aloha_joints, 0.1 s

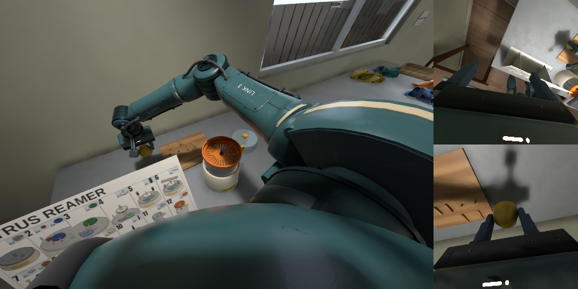R joints 91 14 -117 69 -94 59 -108, 592 -91 908, 26 -4 -97, 21 98 2, 52. L joints 114 45 -86 72 -79 115 -149, 505 314 1252, 0 0 -100, 0 -100 0, 110. Torso joints 458. Base. Head -42 48. Camera 88 -53 1384, 50 -45 -74, -67 -74 0
[1.992, 0.785, -1.499, 1.264, -1.382, 2.009, -2.608, 1.00, 1.592, 0.247, -2.045, 1.210, -1.642, 1.031, -1.884, 0.47, 0.458, 0.000, 0.000, 0.000, -0.734, 0.838]

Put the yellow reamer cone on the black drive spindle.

[1.991, 0.784, -1.496, 1.263, -1.383, 2.011, -2.608, 1.00, 1.715, 0.358, -2.069, 1.438, -1.644, 1.111, -1.638, 0.38, 0.457, 0.000, 0.000, 0.000, -0.733, 0.838]
